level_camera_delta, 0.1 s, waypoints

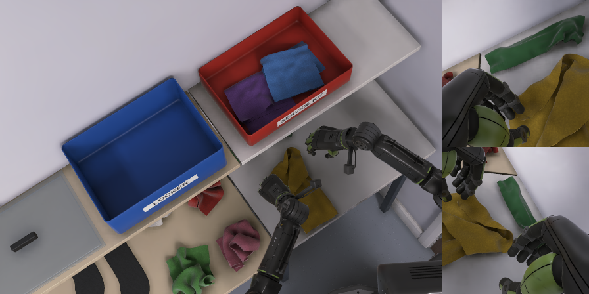R 136 1838 702, -6 100 3, -94 -7 33, 29, tips 15 25 124, 21 68 125, 4 69 125, -12 69 122, -27 72 110. L 2 1892 610, 8 97 21, 66 11 -75, 16, tips 15 -32 124, 21 -62 125, 4 -62 125, -13 -63 121, -28 -64 109. Base. Camera 1932, -9 92 37, 100 10 0

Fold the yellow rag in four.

R500500500500501500501t500500500m500500500r500500500l500500500 L500504499499501500501t500500500i501499501m500500500r500500500l500500500 B500500500
